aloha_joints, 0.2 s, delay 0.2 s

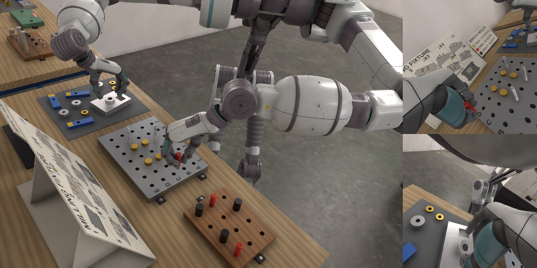R joints -47 56 59 125 106 -105 -117, 195 -541 68, -1 1 -100, -58 82 2, 48, tips 21 24 153, 34 92 155, 9 92 154. L joints 104 18 -92 109 68 -50 20, 554 -245 123, 1 -5 -100, -24 97 -5, 4, tips 22 -47 153, 34 -73 155, 8 -70 155. Torso joints 482. Camera 1188 -231 755, -76 4 -64, -4 99 12
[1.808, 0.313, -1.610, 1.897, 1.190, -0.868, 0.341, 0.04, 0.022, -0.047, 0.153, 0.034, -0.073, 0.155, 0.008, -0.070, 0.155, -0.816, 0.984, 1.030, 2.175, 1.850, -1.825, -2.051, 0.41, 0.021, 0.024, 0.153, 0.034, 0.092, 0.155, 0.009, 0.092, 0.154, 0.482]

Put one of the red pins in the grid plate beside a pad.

[1.787, 0.123, -1.621, 1.805, 1.178, -0.861, 0.317, 0.00, 0.022, -0.057, 0.150, 0.032, -0.067, 0.153, 0.008, -0.065, 0.152, -0.816, 0.982, 1.030, 2.174, 1.850, -1.825, -2.053, 0.41, 0.022, 0.023, 0.154, 0.034, 0.092, 0.154, 0.009, 0.092, 0.154, 0.482]
